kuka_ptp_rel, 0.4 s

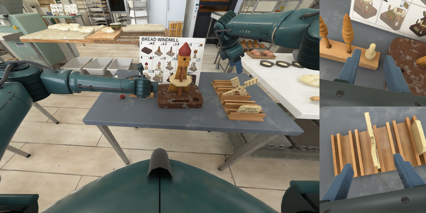R joints 112 20 -129 46 -88 97 109, 614 -375 205, -3 -59 -81, -100 5 0, 68. L joints 92 25 -105 102 30 -71 -85, 595 63 103, 82 0 -57, -1 -100 -1, 40. Torso joints 378. Base. Head 0 46. Camera 110 0 447, 69 0 -72, 0 -100 0

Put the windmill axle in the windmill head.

R: PTP_REL {A1 -0.07, A2 -0.06, A3 0.00, A4 -0.16, A5 0.00, A6 -0.01, A7 -0.08}
L: PTP_REL {A1 -1.02, A2 -0.65, A3 -0.35, A4 -2.33, A5 -0.76, A6 1.58, A7 -0.21}
